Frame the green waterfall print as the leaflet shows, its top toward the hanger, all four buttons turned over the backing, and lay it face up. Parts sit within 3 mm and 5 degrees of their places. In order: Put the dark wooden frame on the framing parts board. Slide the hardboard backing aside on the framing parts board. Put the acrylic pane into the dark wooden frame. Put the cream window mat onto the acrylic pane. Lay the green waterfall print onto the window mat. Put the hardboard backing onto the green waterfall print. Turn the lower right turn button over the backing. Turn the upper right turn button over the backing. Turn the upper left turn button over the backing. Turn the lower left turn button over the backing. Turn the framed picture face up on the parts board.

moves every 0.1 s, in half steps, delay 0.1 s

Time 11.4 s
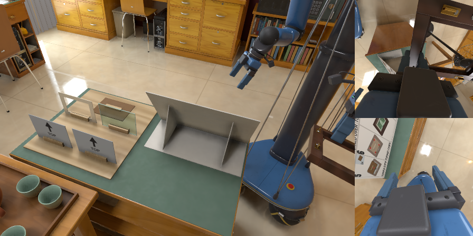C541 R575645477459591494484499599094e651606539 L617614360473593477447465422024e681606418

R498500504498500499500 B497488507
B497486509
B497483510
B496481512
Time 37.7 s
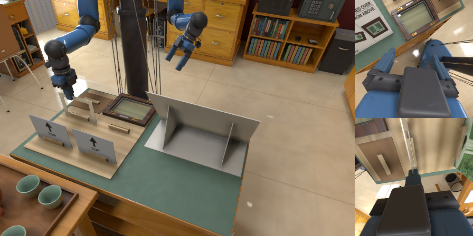C541 R389665461500600500466500406001e398611540 L502641503451583473451500587094e504613592

R500458500
R500456500
R503464503
R522478509503500499500
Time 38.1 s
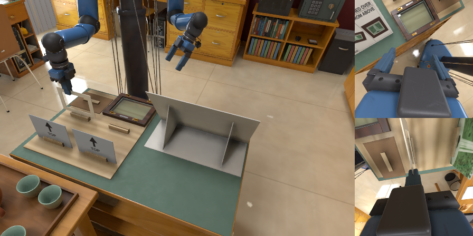C541 R389656461500600499466500406001e398611539 L502641503451583473451500587094e504613592

R545492517
R570496525503500497500
R586494532506502496500
R594494536506500496500
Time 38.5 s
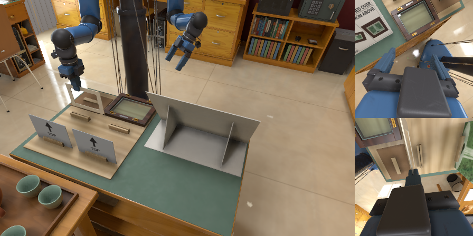C541 R400655465502600502465502406001e400611542 L502641503451583473451500587094e504613592

R595498538506500496500
R595500538506500496500
R595502538509500495500
R595504538510500496500
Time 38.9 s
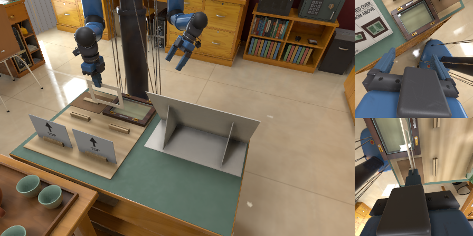C541 R424655474504600508465508407001e404612546 L502641503451583473451500587094e504613592

R593506537510500496500
R591506537513502495500
R585504536515502496500
R563506527512500497500
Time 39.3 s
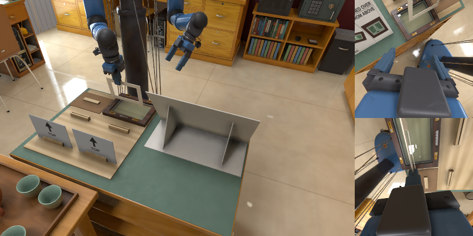C541 R444656483506598517465518408001e408611544 L502641503451583473451500587094e504613592

R540508517508500497500
R520508509
R506506502
R500502500501500498500
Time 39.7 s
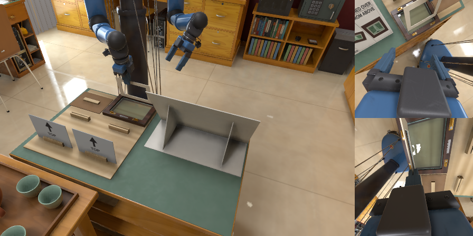C541 R450658485507598520465521409001e409611544 L502641503451583473451500587094e504613592

hold
hold
R498508506499500493500
R495518511498502488500
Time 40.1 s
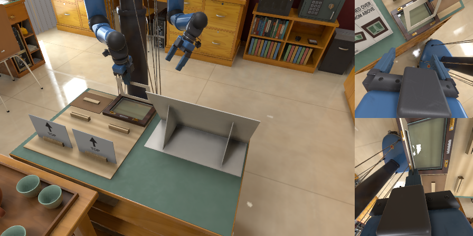C541 R449659485510597520466522409001e408611545 L502641503451583473451500587094e504613592

R497520512499502493500
R499516508
R497510507
R496504505
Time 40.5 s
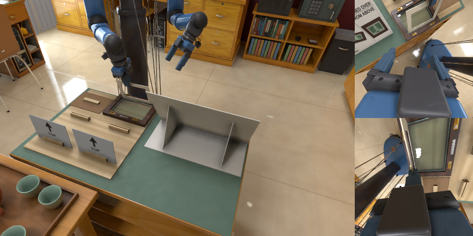C541 R449662487513597520466523409001e406612548 L502641504451583473451500587094e504613592

R500502500501500503500
R504504500502498505500
R506504501501498507500
R506504501501498507500
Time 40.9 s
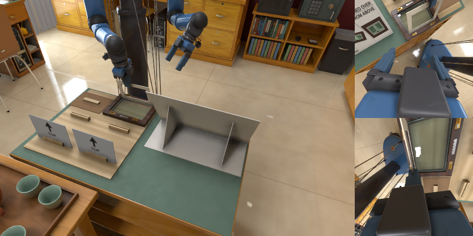C541 R450663487510597520466523409001e407612546 L502641503451583473451500587094e504613592

R506504502
R503502503502500501529
R501500503
hold
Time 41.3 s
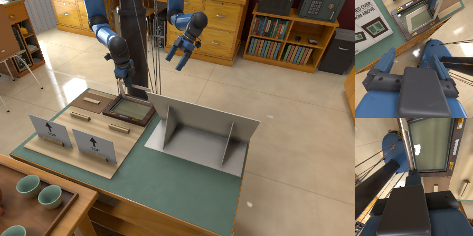C541 R450664488508597521466523409001e408611546 L502641503451583473451500587094e504613592

hold
hold
hold
R499500497
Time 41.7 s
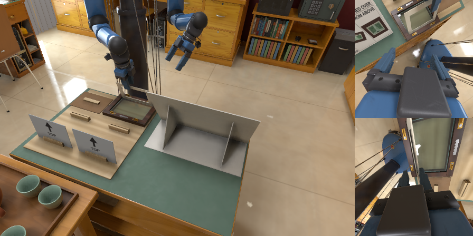C541 R450664488508597522466523409030e408611546 L502641503451583473451500587094e504613592

R496506485
R489514469
R485522459
R484528456
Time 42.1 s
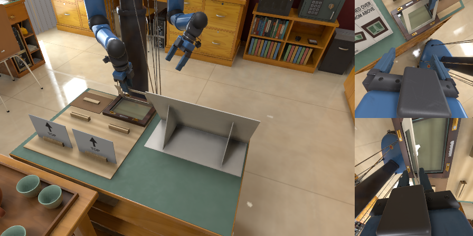C541 R448667482508597522466523409030e409611542 L502641504451583473451500587094e504613592

R483532458
R486534461
R488536467
R488538471
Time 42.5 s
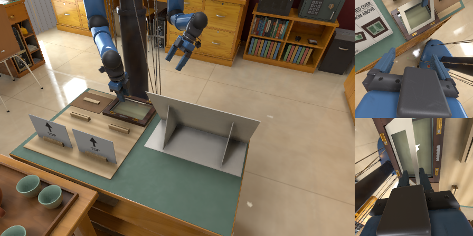C541 R445675473508597522466524409030e411609534 L502641503451583473451500587094e504613592

R491538476
R493538480
R494536484
R494530489
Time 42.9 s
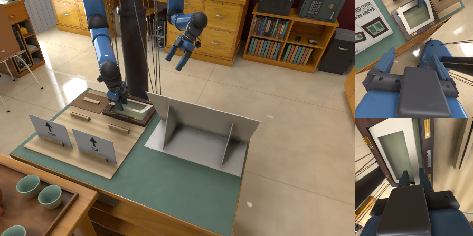C541 R443683469508597522466524409030e412607529 L502641503451583473451500587094e504613592

R495516487
R496500485
R496478490
R498462495
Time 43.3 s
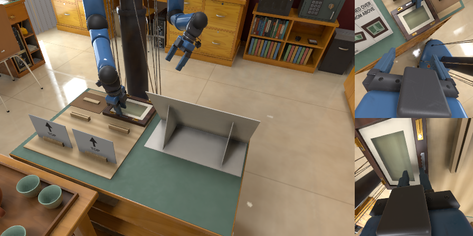C541 R442683466508597522466523409030e412606526 L502641503451583473451500587094e504613592

R498472499
R500490500
hold
hold
R494496493499512502500
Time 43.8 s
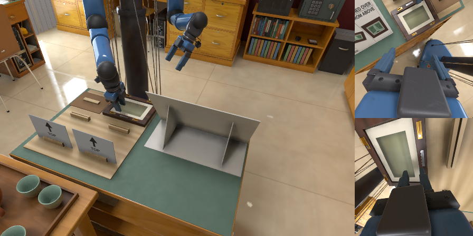C541 R442680466508597521466523409030e412606527 L502641504451583473451500587094e504613592

R484490487501526503500
R476486479502540505500
R472482473502550505504
R468480469500556504500
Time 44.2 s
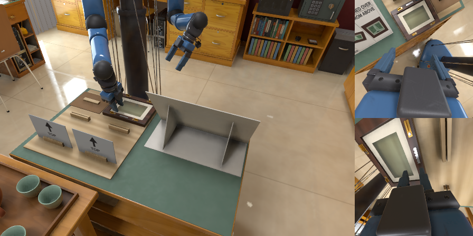C541 R438678462510597520445522420030e410606526 L502641503451583473451500587094e504613592

R466480468499560506500
R466480468501560507500
R466478468501558507500
R466478468503558508500
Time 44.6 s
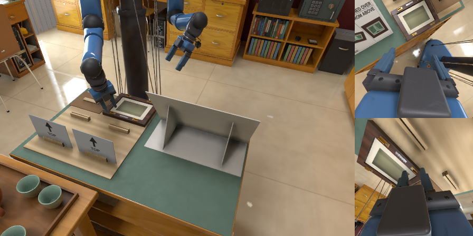C541 R432674456514598516417520448034e408605524 L502641503451583473451500587094e504613592

R464480467503560508500
R462480466502560505500
R464478467502558505500
R464478467501558507500
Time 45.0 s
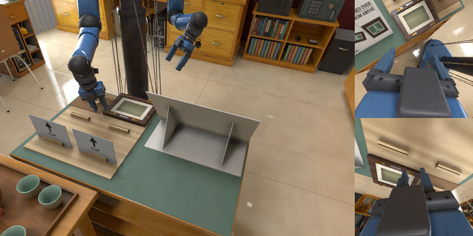C541 R424669449515598511402516491034e405604521 L502641503451583473451500587094e504613592

R463480469501558507500
R464480467502560505500
R462480466502560505500
R461480468501558507500
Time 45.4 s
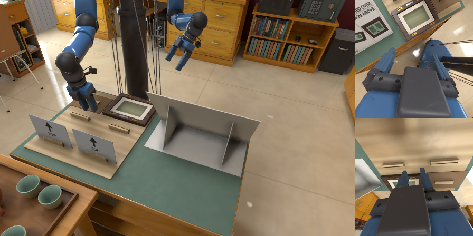C541 R414664440514599505410511541034e402602516 L502641503451583473451500587094e504613592

R461480468501558507500
R462482466502560505500
R462484466502560505500
R462486466502558505500
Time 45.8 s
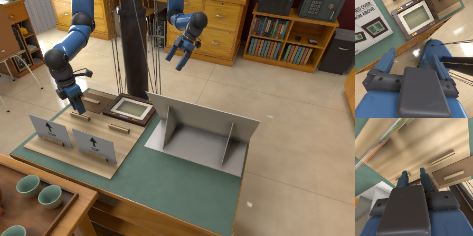C541 R407660434512599502433507574034e400600513 L502641503451583473451500587094e504613592

R462488466502558505500
R461488468502560505500
R461490468502560505500
R461494468501558507500
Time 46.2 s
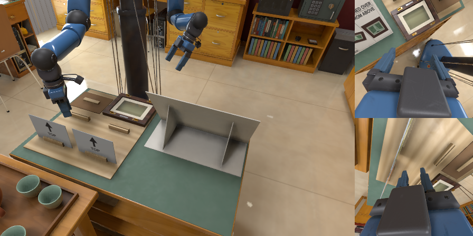C541 R397657426507600499478503597034e397595505 L502641503451583473451500587094e504613592

R461496468503558508500
R463498469504554506500
R468500473502548505500
R476502481500536504500
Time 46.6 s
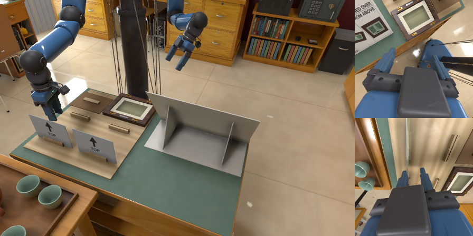C541 R389657419502600500520500598034e395588497 L502641503451583473451500587094e504613592

R485502489501522503500
R493500495499510502500
hold
R502498501500500500500
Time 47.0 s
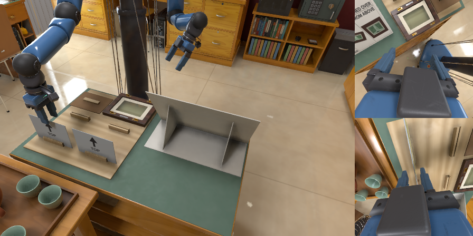C541 R386657417500600500535500594034e394586495 L502641503451583473451500587094e504613592

hold
R500500500
R500504500
R500518500
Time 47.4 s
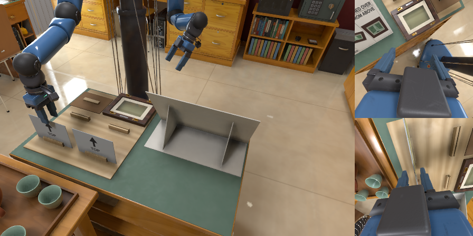C541 R386657417500600500535500594034e394585495 L502641503451583473451500587094e504613592

R502532501497500501500
R501534503
R501530503497500501466
R502516501
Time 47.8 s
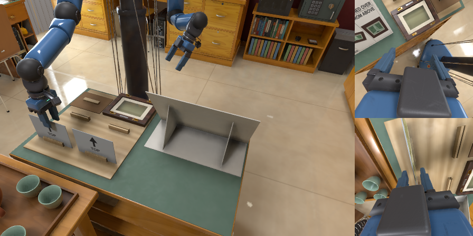C541 R386664417500600499535501594034e394585494 L502641503451583473451500587094e504613592

hold
hold
hold
hold
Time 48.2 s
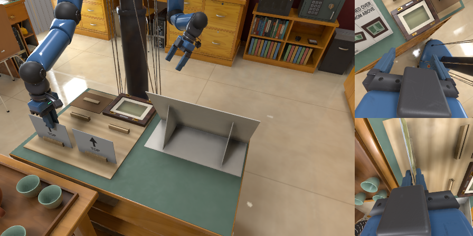C541 R386665417499600498535502594002e394585494 L502641503451583473451500587094e504613592

R500496500
R499476502
R499456502
R501456503
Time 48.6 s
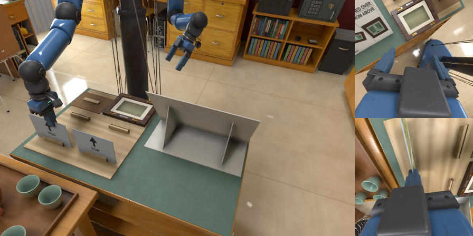C541 R386662417499600498535502594001e394587496 L502641503451583473451500587094e504613592

R502466505500496500500
R512480514501484498500
R523492523501470498500
R535496535499454497500
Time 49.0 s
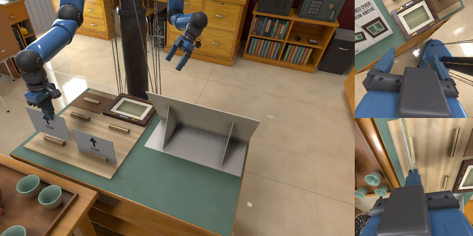C541 R388656419500600498527502596001e395590500 L502641503451583473451500587094e504613592

R542496544498444495500
R545496547498440495500
R545496547500438496500
R543496547501438494500
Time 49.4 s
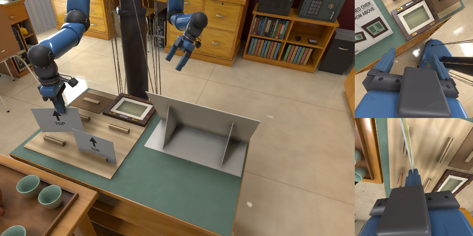C541 R396655427504600497490503599001e398597509 L502641503451583473451500587094e504613592

R544496545499438493500
R544496545499438493500
R543496547498438495500
R543496547498438495500
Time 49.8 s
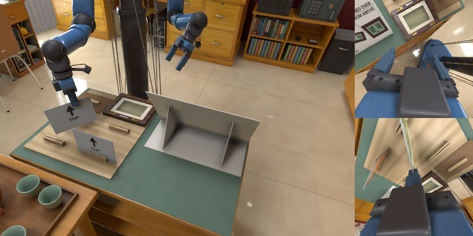C541 R407654438510600500440506580001e401603520 L502641503451583473451500587094e504613592

R544498549499438493500
R545498547497438492500
R543498547496438494500
R543498547496438494500
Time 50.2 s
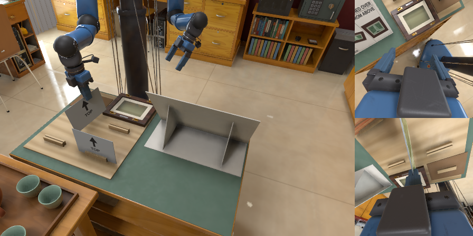C541 R417653449514599503410512542001e403607527 L502641503451583473451500587094e504613592

R544500549499438493500
R544500549499438493500
R544500549496438494500
R544502549496438494500
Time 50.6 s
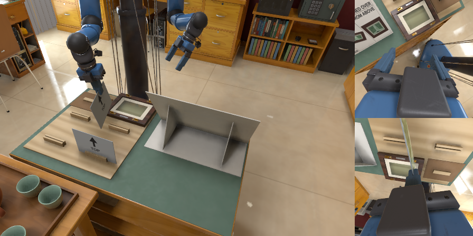C541 R427653460516598508401517495001e405609534 L502641503451583473451500587094e504613592

R544502549498438495500
R542502549498438495500
R542504549498438495500
R542506549500438496500
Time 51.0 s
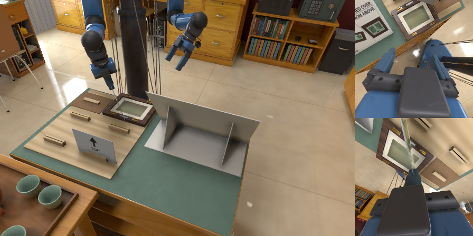C541 R437654471515598513416519450001e407610540 L502641503451583473451500587094e504613592

R541506546500438496500
R539506545500440496500
R536506544502444496500
R527508533502456496500
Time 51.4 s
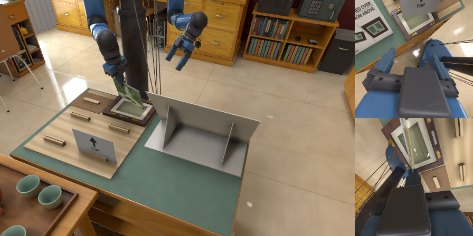C541 R446655481510598518449521417001e408611543 L502641503451583473451500587094e504613592

R517510520501470498500
R507510509501486498500
R501508503
R500504500
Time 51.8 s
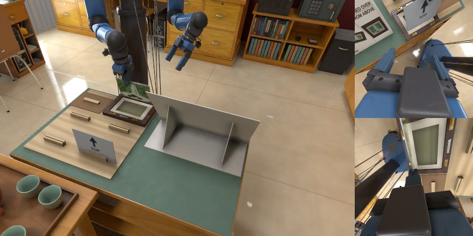C541 R449658485508597521466522409001e409611543 L502641503451583473451500587094e504613592

hold
hold
hold
R498508506497500497500
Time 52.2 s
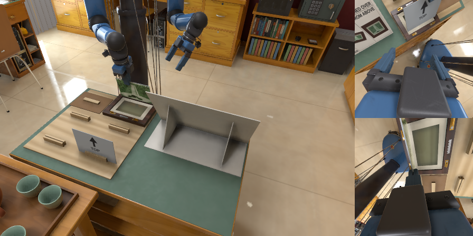C541 R449658485508597521465523409001e409611543 L502641503451583473451500587094e504613592

R497516512497502492500
R499516513
R499512506
R496508505
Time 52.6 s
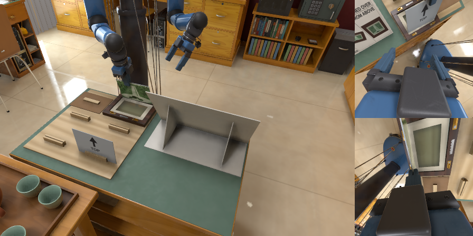C541 R449661487512597519465522409001e407612547 L502641504451583473451500587094e504613592

R496504505
R499502502499500502500
R504502502500498504500
R506502502502498505500
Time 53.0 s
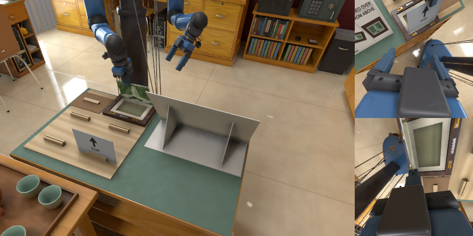C541 R449662487510598519466522409001e407612547 L502641503451583473451500587094e504613592

R506502502502500505500
R504502502503500503500
R503502503502500501529
hold
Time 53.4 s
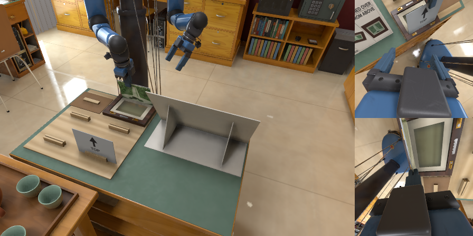C541 R450663488508597521465522409001e408611546 L502641503451583473451500587094e504613592

hold
hold
hold
R500500500
